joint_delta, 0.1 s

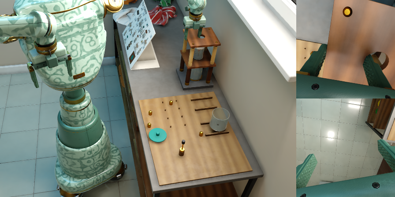R joints 132 35 -106 93 -99 119 -165, 430 -180 577, 1 -1 -100, 0 100 -1, 110. L joints 35 120 -74 96 133 -63 -33, 169 664 318, 0 0 -100, 37 93 0, 64. Torso joints 489. Base. Camera 1304 -361 1314, -59 39 -70, 53 85 3

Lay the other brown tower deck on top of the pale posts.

L500494495499492510500488 B500500500
